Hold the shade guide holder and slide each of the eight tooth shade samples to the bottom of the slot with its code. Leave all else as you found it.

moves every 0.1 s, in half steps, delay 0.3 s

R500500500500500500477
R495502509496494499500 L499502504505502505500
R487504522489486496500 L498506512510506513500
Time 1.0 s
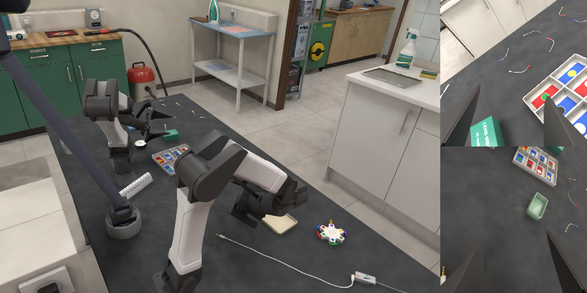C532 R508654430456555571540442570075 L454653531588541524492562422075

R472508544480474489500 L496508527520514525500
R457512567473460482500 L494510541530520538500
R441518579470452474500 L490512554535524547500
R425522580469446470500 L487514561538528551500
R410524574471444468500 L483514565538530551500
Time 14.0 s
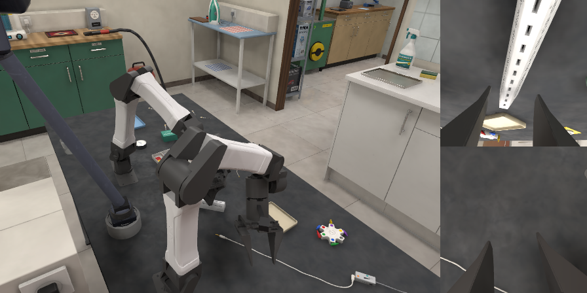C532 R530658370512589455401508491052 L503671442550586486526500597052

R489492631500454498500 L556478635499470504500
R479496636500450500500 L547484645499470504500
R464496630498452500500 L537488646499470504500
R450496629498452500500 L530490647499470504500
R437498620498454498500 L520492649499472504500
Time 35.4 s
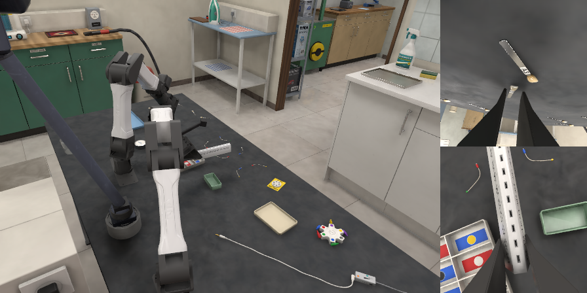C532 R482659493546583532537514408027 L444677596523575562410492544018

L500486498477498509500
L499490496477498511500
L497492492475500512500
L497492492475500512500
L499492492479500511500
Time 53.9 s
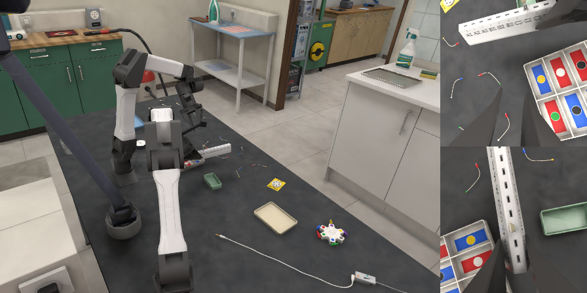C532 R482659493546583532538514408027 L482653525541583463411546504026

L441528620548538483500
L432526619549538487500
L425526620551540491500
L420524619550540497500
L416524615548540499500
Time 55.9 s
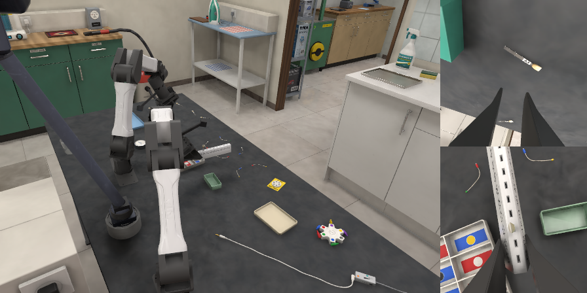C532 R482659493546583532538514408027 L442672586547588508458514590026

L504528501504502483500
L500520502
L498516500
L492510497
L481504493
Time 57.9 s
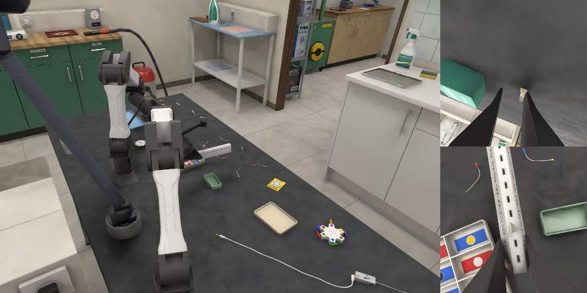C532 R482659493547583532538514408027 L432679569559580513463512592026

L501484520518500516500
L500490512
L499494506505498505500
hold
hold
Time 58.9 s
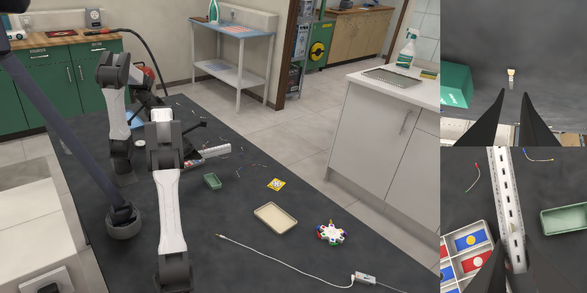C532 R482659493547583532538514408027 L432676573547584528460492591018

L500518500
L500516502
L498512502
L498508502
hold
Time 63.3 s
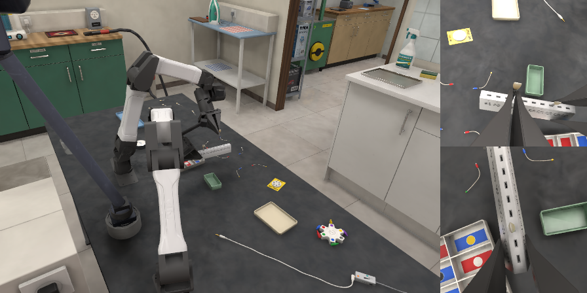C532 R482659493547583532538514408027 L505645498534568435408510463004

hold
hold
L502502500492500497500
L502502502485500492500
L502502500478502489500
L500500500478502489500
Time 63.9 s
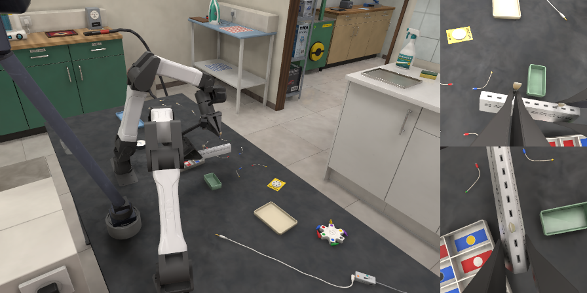C532 R482659493547583532538514408027 L505646498534568435408510463004

L500504500
L500508500
L500508500498500498500
hold
hold
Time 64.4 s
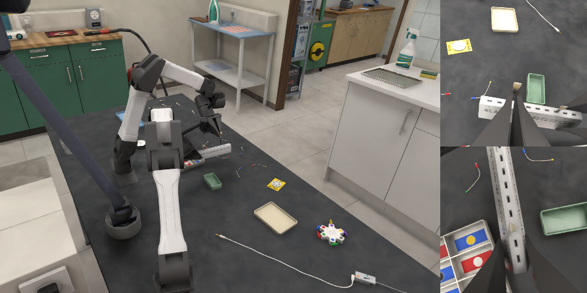C532 R482659493547583532538514408027 L505647498537557427408511462004

hold
L502502498498500498500
L502502498496500499500
L502504500
L500504500
L500506500
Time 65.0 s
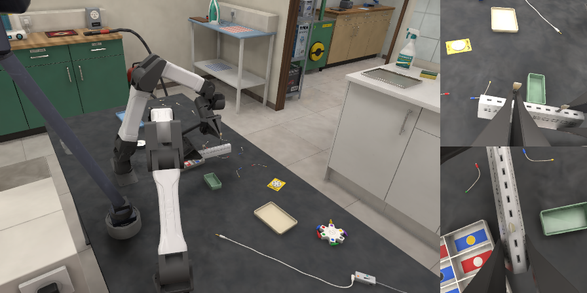C532 R482659493547583532538514408027 L505648498537557426408510462004

L500506500
L500508500
L500510500
hold
hold
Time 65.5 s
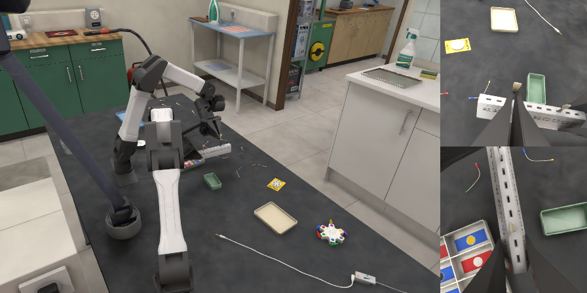C532 R482659493547583532538514408027 L505649498537556426408510462004

hold
L500508502
L500516502
L502524502
L504528501
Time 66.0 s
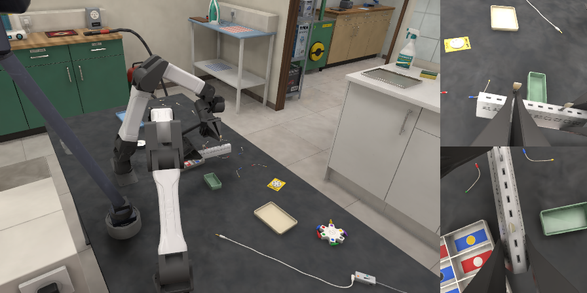C532 R482659493547583532538514408027 L505651498537556426408510462004

L504526501
L502520502
L502512502499500496500
L500510502
hold
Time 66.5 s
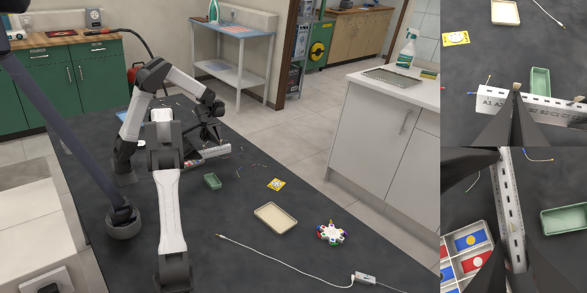C532 R482659493546583531538514408027 L506656498537555425408509462004

hold
L502502502
L502496502504500501500
L503492504
L501492504
hold
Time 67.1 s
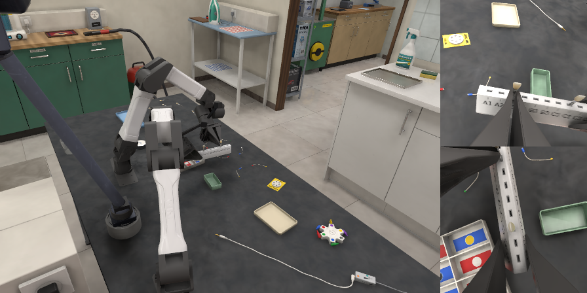C532 R482659493546583531538513408027 L506656497537554425408510461004

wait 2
L500506500502500502500
L500514500
L498518502
L496518503
hold
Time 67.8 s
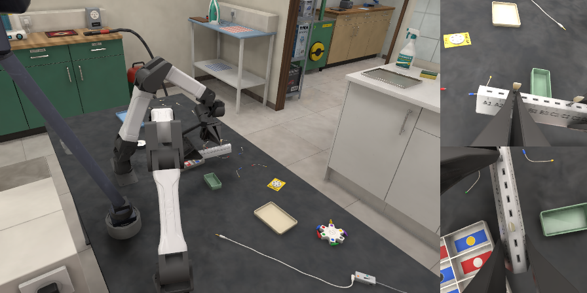C532 R482659493547583532538514408027 L506655498537555425408510462004

L498510500502502502500
hold
hold
L500504502
L500500502
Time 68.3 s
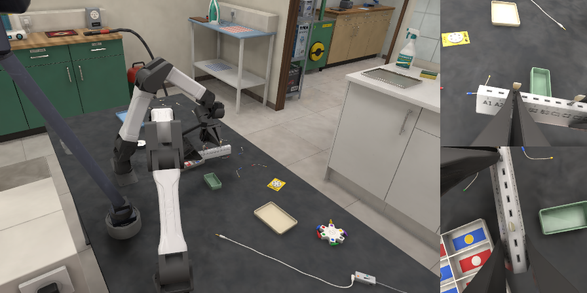C532 R481660493546583531538513408027 L505656497537554425408509462004

L499498504504500499500
L499498504
hold
hold
L498504502502500502500
L498508502503500504500
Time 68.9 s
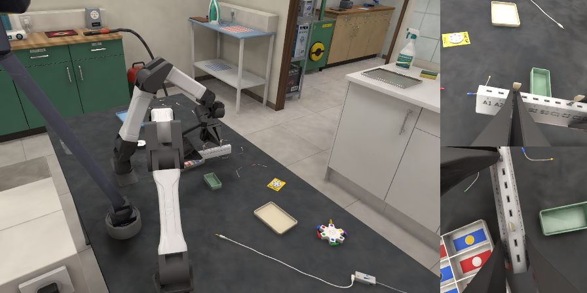C532 R482659493546583531538513408027 L505656498537555425408509461004

L498512500
L500516500
hold
L498512502
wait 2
L500504502502500502506
L500500500500500500500
L498498500
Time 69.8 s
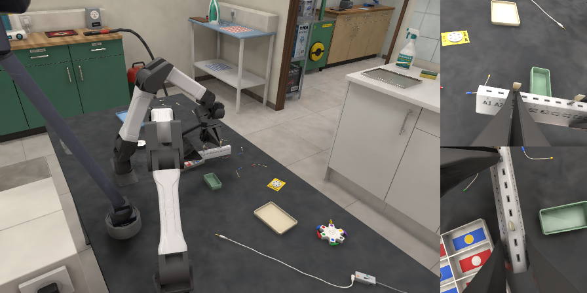C532 R481660493546583531538513408027 L505657497537554425408509461004

L496496503
L494490511
L491484522502502500508
L488476530504502497500
L485476539507504495500
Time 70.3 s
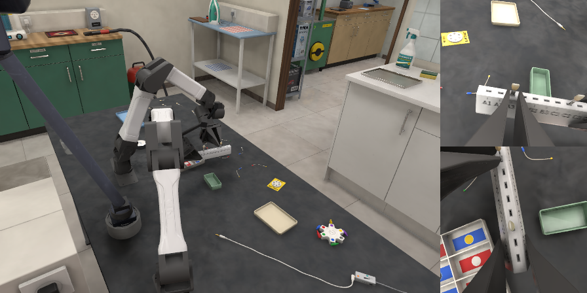C532 R482659493546583531538513408027 L505656498537554424408509461010

L487484552519512481500
L493494566532520467500
L494504572538526458500
L492512572540528458500
L490516570543530459500
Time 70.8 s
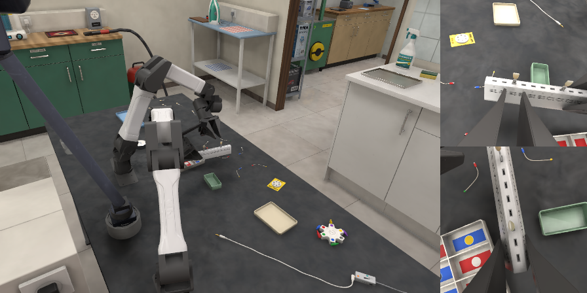C532 R482659493546583531538513408027 L503651507538557427408519467018

L488518570543530461500
L487520575543532463500
L485522579543532465500
L484524583546534467500
L480524586546534467500
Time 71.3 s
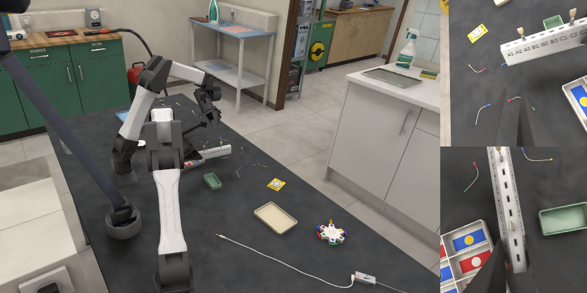C532 R482659493546583531538513408027 L501654523543566439417556501018

L481524590548536469500
L483522589546536471500
L484524595549536475500
L482526596549538477500
L480524596549538479500
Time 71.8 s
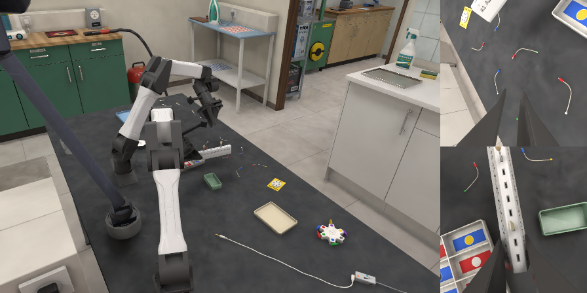C532 R482659493546583531538513408027 L498658541547573451437567540018

L478522596548540481500
L474522601550540483500
L474520601551540487500
L469514606551540489500
L466510610551542491500
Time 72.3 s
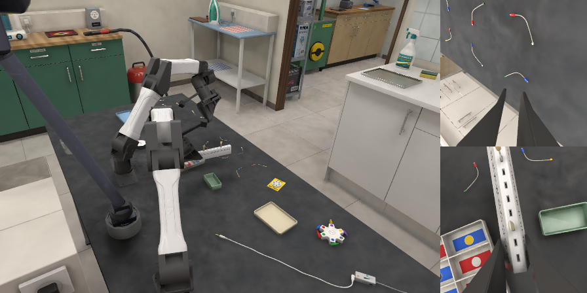C532 R482659493546583531538513408027 L493664566550580468472550582018

L464510614551544492500
L464512610550542497500
L468512598544536500500
L475514576533528501500
L483522553520518501500
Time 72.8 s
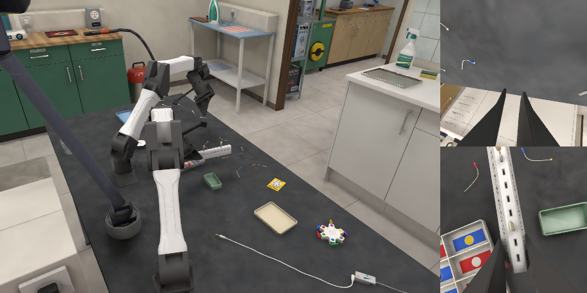C532 R482659493546583531538513408027 L486667591550585486506512599018

L492530529
L496522513
hold
hold
hold
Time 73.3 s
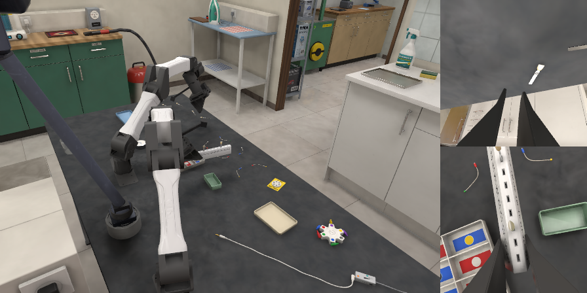C532 R482659493546583531538513408027 L482671604549587495522493597018

L510514511499500492500
L519524521497500482500
L527536530496500474500
L525542533498500472500
L515540522497500478500
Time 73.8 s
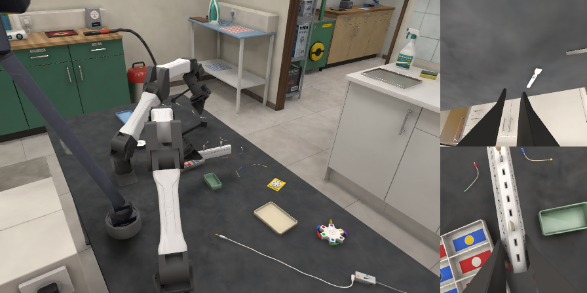C532 R482659493546583531538513408027 L483674606553585494522493597018

L507530509
L502520502
L500512502
hold
hold
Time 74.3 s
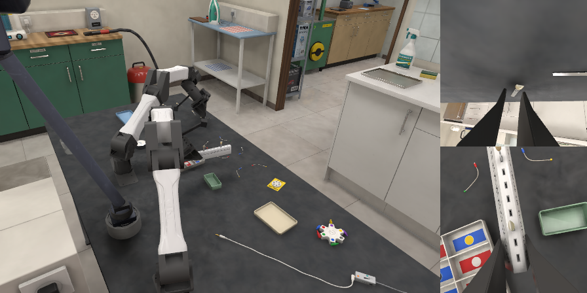C532 R482659493546583531538513408027 L486680610563577493521492598018

L498508502502500500488
hold
hold
hold
hold
hold
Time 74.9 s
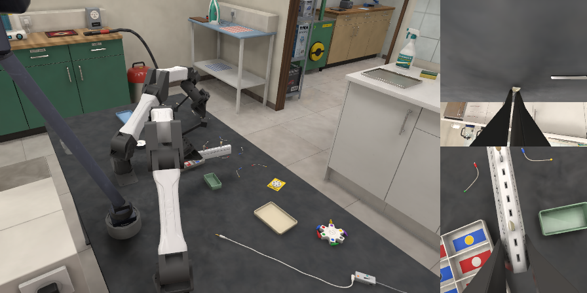C532 R482659493546583531538513408027 L486680610565576493520491597004

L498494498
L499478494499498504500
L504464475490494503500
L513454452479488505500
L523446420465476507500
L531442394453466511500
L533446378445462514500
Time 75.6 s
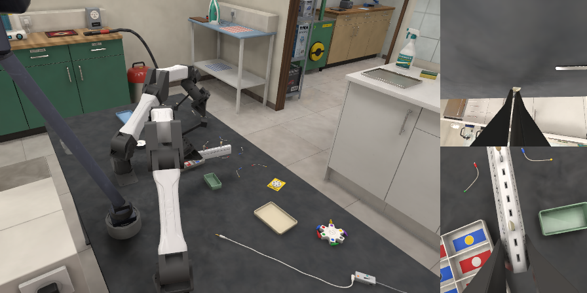C532 R482659493546583531538513408027 L487677607564576492519495598004

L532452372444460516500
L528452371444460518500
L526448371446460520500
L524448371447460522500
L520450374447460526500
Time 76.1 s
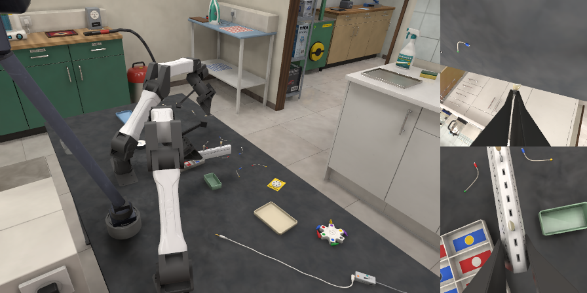C532 R482659493546583531538513408027 L494665582560577479490534594004

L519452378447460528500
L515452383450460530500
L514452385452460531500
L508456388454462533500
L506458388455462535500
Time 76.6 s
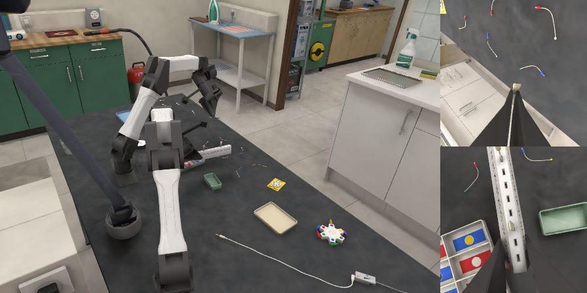C532 R482659493546583531538513408027 L499654554554576465454562563004

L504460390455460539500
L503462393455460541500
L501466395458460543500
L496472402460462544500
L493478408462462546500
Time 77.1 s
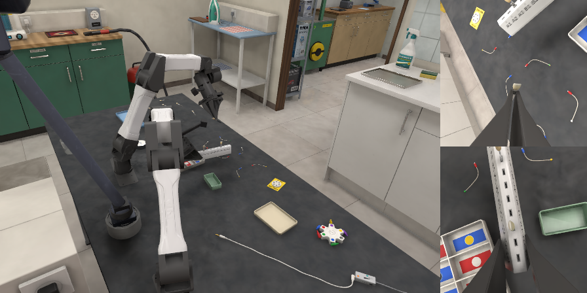C532 R482659493546583531538513408027 L501645530546576454425561525004

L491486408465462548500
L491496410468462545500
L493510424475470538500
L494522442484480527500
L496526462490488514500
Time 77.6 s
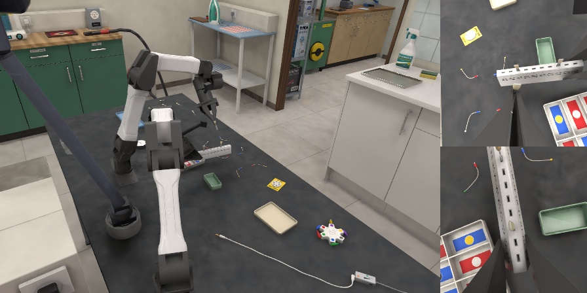C532 R482659493546583531538513408027 L500639506534574442406527479004

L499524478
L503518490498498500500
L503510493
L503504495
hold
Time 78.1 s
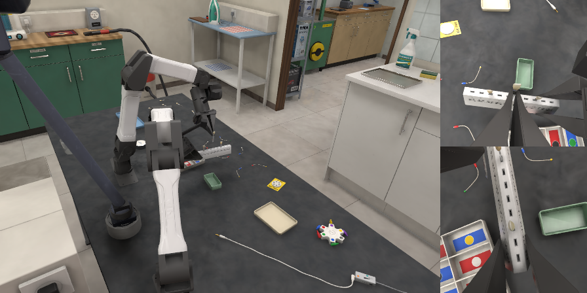C532 R482659493546583531538513408027 L499645495530573439407509465004

hold
hold
L500502502492500497500
L501504504485500494500
L502504502476502491500
L502504500475502492500
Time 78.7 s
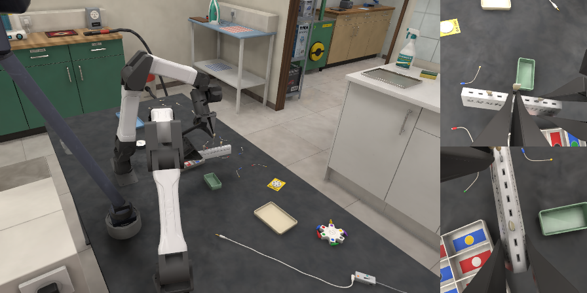C532 R482659493546583531538513408027 L499646495530573439407509465004

L502502498475500492500
L501500496479500493500
L499506496485500496500
L500512498493500497500
L500512500
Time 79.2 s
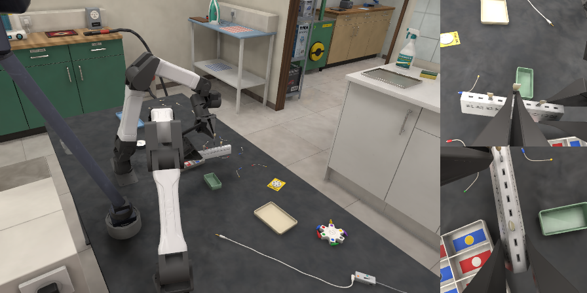C532 R482659493546583531538513408027 L499647495533559427407508464004

hold
hold
hold
L500500498498502498500
L499502496496502501500
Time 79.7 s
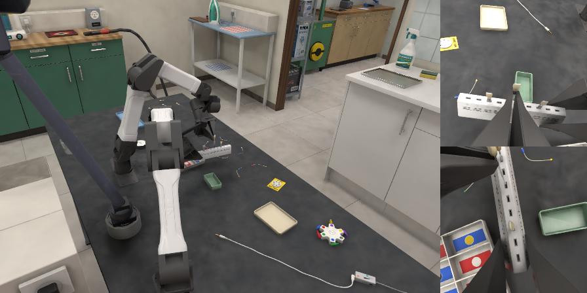C532 R482659493546583531538513408027 L499648495534556425407507464004

L500504498
L502504500
L502504500
L500506502
L500508502
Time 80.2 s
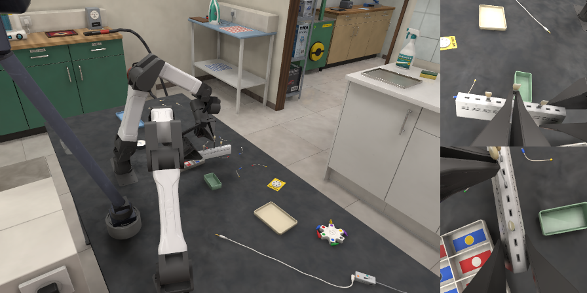C532 R482659493546583531538513408027 L499649494533556424407506464004

L500510502
hold
hold
hold
L502508500
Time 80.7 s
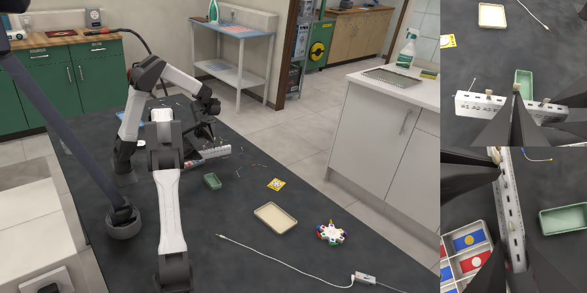C532 R482659493546583531538513408027 L499651495533555424407506464004

L502516500497500496500
L500522502
L500524500
L500522500
L502518502
hold
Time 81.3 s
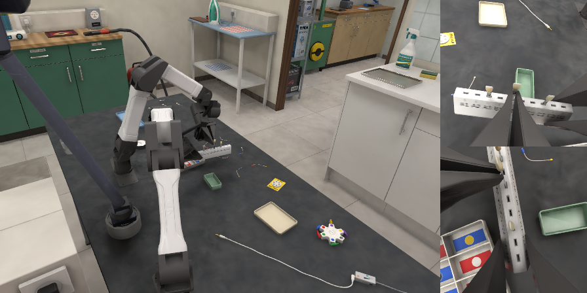C532 R482659493546583531538513408027 L499654495533555423407506464004

hold
hold
L500504502502500500506
L500500500500500500500
hold
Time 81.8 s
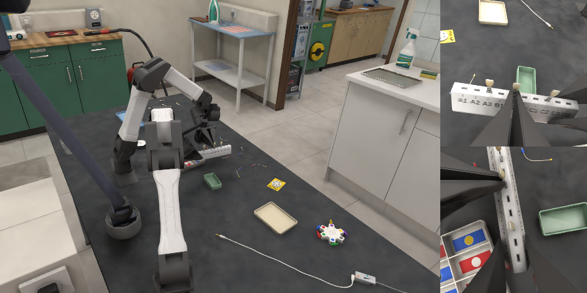C532 R482659493546583531538513408027 L499656495534553422407506464004

L499498504
L496490513
L491482522502500500516
L489478536504500497500
L490478554509502493500
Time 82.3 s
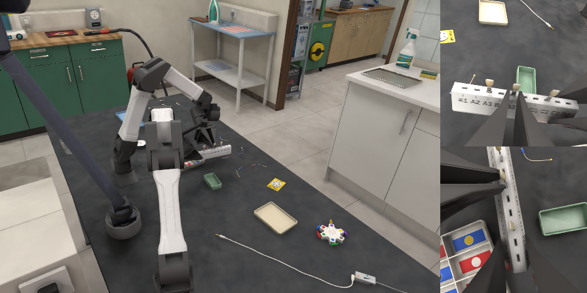C532 R482659493546583531538513408027 L499655495534553422407506464010

L495486592521500479500
L500500625536500467500
L497514648547498459500
L492520655551498460500
L481522662553500464500
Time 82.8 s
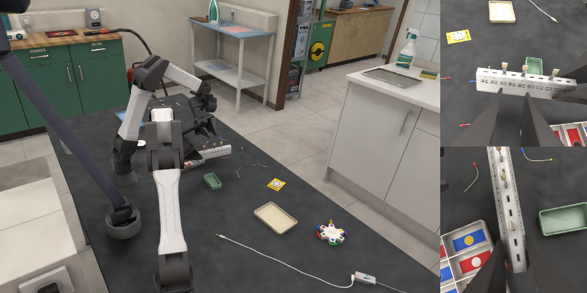C532 R482659493546583531538513408027 L498652512541558429409522465026

L471520662554500470500
L461520659553500474500
L452522659555500478500
L445524648554502482500
L438522642555502486500
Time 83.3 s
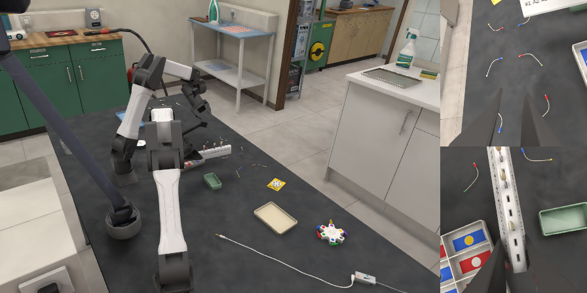C532 R482659493546583531538513408027 L493656549559568457421558482026

L429520638553500492500
L421518639552500496500
L413520636550500499500
L405520635551500503500
L396518630551500505500
